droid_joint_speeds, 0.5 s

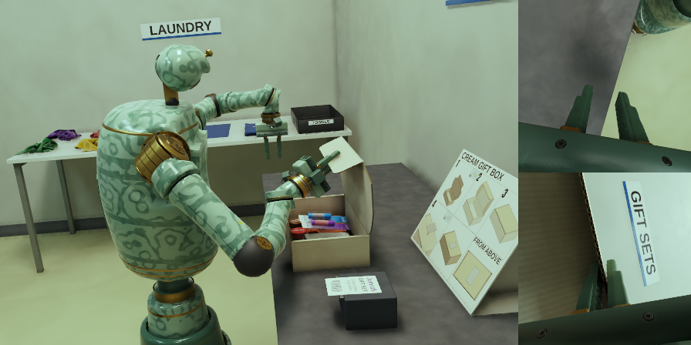R joints 50 31 -73 119 -47 -64 14, 514 -26 272, 82 36 43, -46 -1 89, 8. L joints 105 82 -87 129 139 -120 -1, 348 353 198, 0 -1 -100, -100 0 0, 30. Torso joints 335. Base. Camera 293 -1406 638, 0 96 -27, 100 -2 -8

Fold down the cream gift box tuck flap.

[-0.01, -0.04, -0.05, -0.24, -0.50, -0.01, 0.34, 0.92, 0.00, 0.00, 0.00, 0.00, 0.00, 0.00, 0.00, 0.73, 0.000, 0.000, 0.000, 0.000]
